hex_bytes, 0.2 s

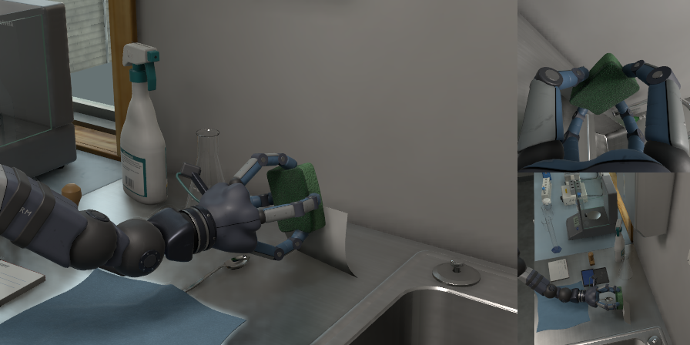R 50 472 1105, 79 0 61, 59 -28 -76, 63, tips 0 -40 147, 46 0 147, 0 39 146, -47 1 147. Base. Camera 1498, 0 36 93, 100 0 0

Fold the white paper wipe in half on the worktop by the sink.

7ED7F981B8706897DF964800800800800800800800800800800800800800800800
